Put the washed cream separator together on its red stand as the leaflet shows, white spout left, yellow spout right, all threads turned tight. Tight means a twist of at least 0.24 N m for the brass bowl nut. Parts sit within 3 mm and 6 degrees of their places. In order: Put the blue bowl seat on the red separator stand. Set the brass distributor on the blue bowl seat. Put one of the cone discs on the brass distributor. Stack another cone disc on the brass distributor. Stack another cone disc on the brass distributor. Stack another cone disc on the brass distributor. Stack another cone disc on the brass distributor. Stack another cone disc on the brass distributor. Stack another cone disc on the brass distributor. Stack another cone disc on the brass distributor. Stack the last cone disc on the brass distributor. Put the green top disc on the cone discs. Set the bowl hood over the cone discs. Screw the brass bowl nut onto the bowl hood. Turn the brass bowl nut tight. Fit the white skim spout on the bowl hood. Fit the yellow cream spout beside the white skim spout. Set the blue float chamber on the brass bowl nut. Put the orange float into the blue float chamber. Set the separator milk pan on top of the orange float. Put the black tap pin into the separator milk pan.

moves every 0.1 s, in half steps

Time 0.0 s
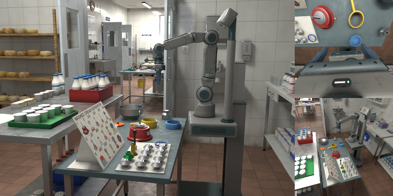C510 R514563748501600500511500599110e601486744

hold
R501506491
R501518477500498500500
R502536453499494497500
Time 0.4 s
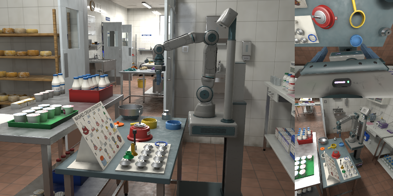C510 R515565745501600500511500599110e601486744

R504550436499488494500
R504560421499478490500
R505566415500470488500
R507568413502464487500
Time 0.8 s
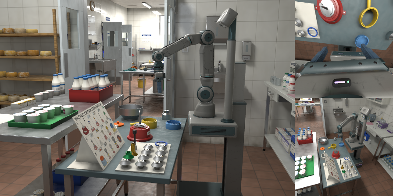C510 R515576731507600500498500600110e593486745

R507568413501462484500
R507566413501462484500
R505568412503462485500
R505566412504462486500
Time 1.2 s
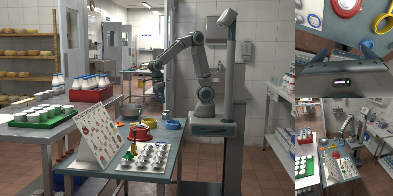C510 R516591712518598506469500595110e576488745

R507566413504462486500
R504566414506464487500
R504566414507464486500
R504566414509462487500
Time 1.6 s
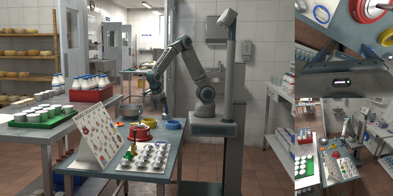C510 R517605694525595516445500584110e555496739

R503566416508462488500
R504564421508464491500
R503560426508468491500
R500562431508472491500
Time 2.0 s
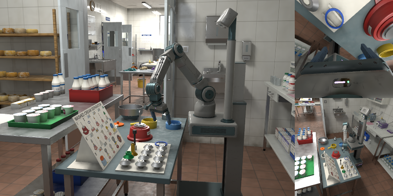C510 R517616680527593527429500570110e539509725

R499568432507476493500
R500568445505482496500
R501560465
R501542484
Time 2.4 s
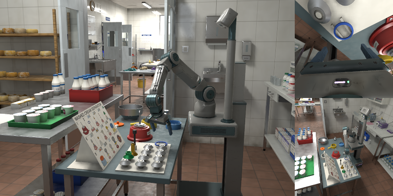C510 R517631669526590534420500560110e531521713

R499524497
R501510498
hold
R500500500
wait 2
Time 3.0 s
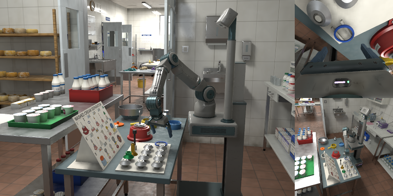C510 R517633669526591534420500561110e530523712

R499504502500498500485
R497522501
R494542498
R492556497501500498500
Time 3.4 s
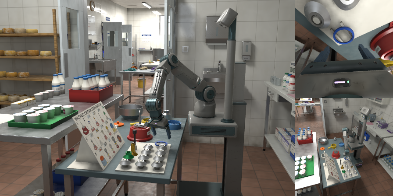C510 R517637669526590534420500560095e529526710

R492558497
R496544499
R498524499
R500508500
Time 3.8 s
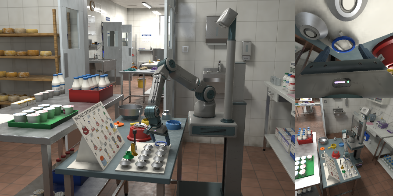C510 R516646668526590535420500560095e526532708

hold
hold
hold
R500498500500500500477
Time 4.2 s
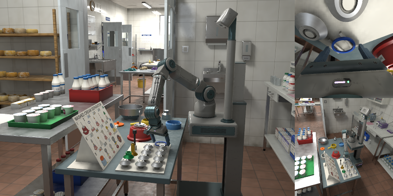C510 R516646669526590535420500560094e526532708

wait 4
R500500500500500500495
hold
hold
R502480501
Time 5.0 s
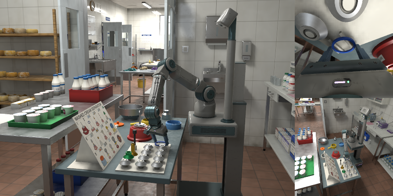C510 R516646668526590535420500560076e526532708

R499456504e507476519
R489428517
R476412532
R465402546
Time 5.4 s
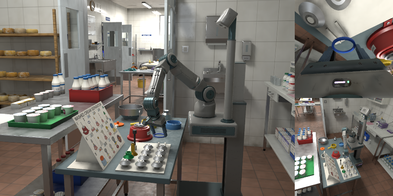C510 R513631672526590534420500560076e529525713

R459402555
R454406559
R453410560
R451416564
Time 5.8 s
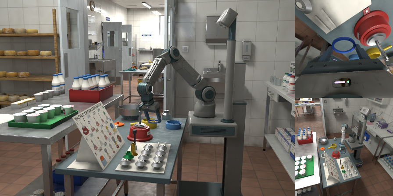C510 R504612684526590534420501560076e533514724

R448422569
R444436574
R443448573
R452468562
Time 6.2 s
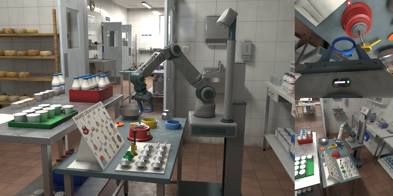C510 R495601697527590534420501560076e536509733

R461482549
R463496550
R457506555
R462526551
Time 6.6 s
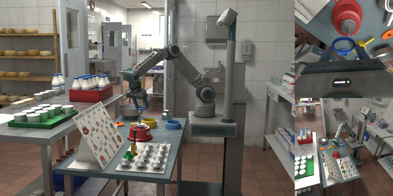C510 R485600709527590534420501560076e535510737

R471550536
R485578519e464532507
R493594507
R499588502
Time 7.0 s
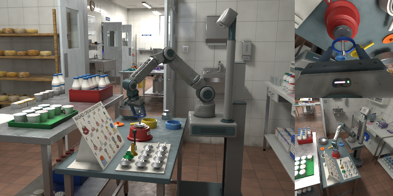C510 R483615713527590534420501560076e528515739

R501566498
R501540498
R499520502
R500508500
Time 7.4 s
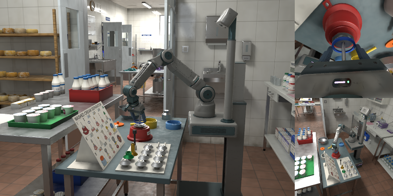C510 R483623713526590534420501560076e525519738

hold
hold
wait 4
R502510501
R503520502
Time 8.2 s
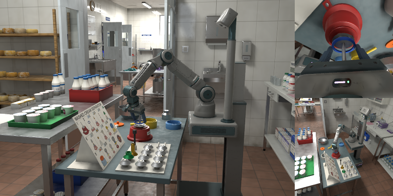C510 R483623713526590534420501560076e525520738

R502524501
R500516500
R500508500
hold
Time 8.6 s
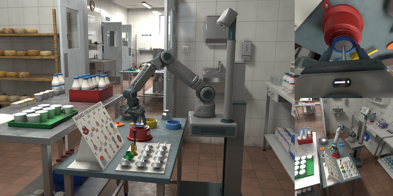C510 R483627713526590534420501560076e523521737

hold
hold
R500500500502500501519
hold
hold
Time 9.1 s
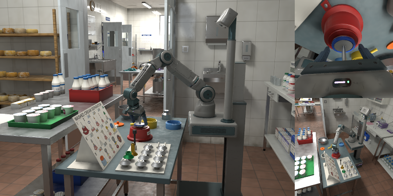C510 R483627713526590535420500560095e523521737

hold
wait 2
R501484498
R501468491
R498460467497500501500
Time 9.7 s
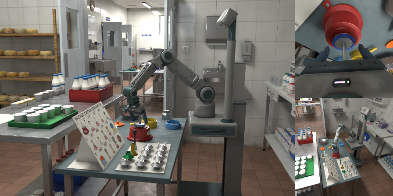C510 R483623712526590535420500560095e525520737

R493466441493500503500
R491480412490500508500
R491492394486500510500
R489500382483500511500
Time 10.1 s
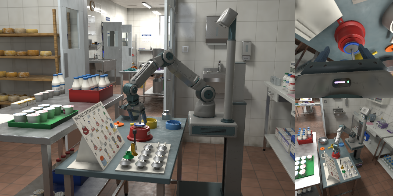C510 R481620694521594528420500560095e525520731

R487504381482500512500
R489504382482500512500e491526458
R490504381482500512500
R489504382482500512500
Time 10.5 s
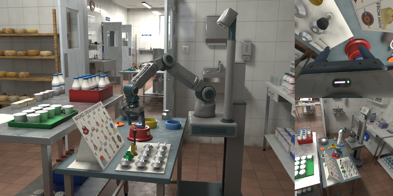C510 R478621670513598517420500560095e524526722

R487504381482500512500
R489502382481500514500
R488504384482500512500
R489508390485500512500
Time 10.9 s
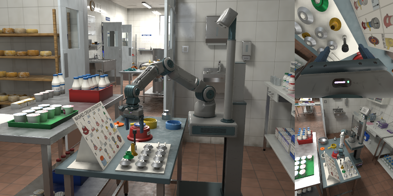C510 R475621647505600506420500560095e524532711

R489514397487500508500
R493522424491500506500
R495528453
R498524482
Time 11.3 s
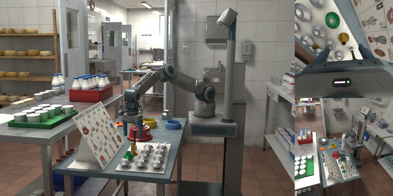C510 R474626633501600501420500560095e524542701

R499516494
hold
R500502500
hold
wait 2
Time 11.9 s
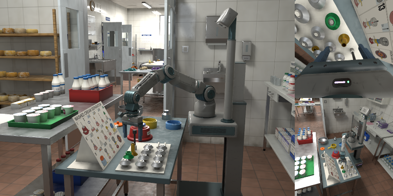C510 R474628633501600501420500560095e524543700

R501514503500500500460
R501530503499500502460
R501548503500500500460
R499554502500500500486
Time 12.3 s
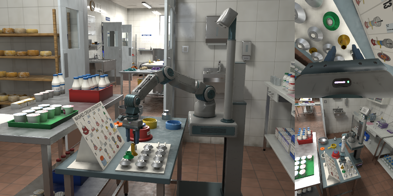C510 R474634633501600501420500560042e523545700

R499552502
R500538500
R500522500
R500512500
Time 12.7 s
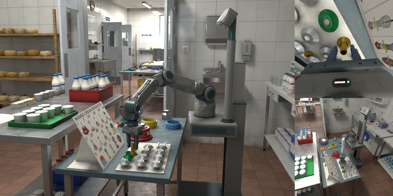C510 R474641633501600501420500560042e522549699

hold
hold
hold
R500500500500500500471
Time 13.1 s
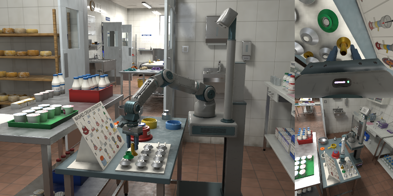C510 R474642633500600501420500560042e522549699

hold
hold
hold
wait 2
R499480502500500500490e497494508
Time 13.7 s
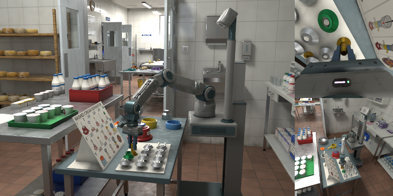C510 R474642633500600501420500560020e522549699

R497460505
R482434517
R464424534
R447420549
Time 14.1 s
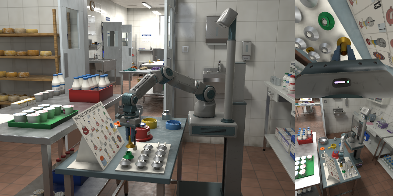C510 R469629637500600501420500560020e522545702

R437426559
R439432570
R448434579
R471434588
